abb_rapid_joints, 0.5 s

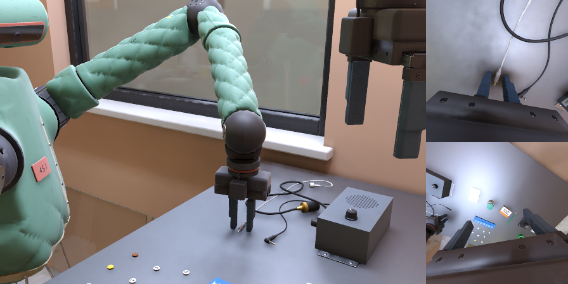R joints -14 127 25 91 125 -95 16, 683 -565 1239, 0 0 -100, 0 -100 0, 110. L joints 121 8 -115 109 115 -63 153, 603 -167 913, 0 1 -100, 91 -41 0, 24. Torso joints 523. Camera 471 -983 1361, 8 95 -30, 100 -8 0
T_ROB_R: MoveAbsJ [-14.4,126.8,25.1,91.5,125.5,-94.7,15.9], vmax, fine, tool0;
T_ROB_R: g_MoveTo 110.0;
T_ROB_L: MoveAbsJ [121.1,8.3,-115.4,109.0,115.2,-63.3,153.4], vmax, fine, tool0;
T_ROB_L: g_MoveTo 24.4;
Set_torso [523.2];

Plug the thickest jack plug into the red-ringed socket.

T_ROB_R: MoveAbsJ [-14.4,126.7,25.0,91.6,125.4,-94.6,16.0], vmax, fine, tool0;
T_ROB_L: MoveAbsJ [122.6,9.1,-113.8,108.7,116.6,-65.2,149.7], vmax, fine, tool0;
T_ROB_L: g_MoveTo 42.4;
Set_torso [524.8];
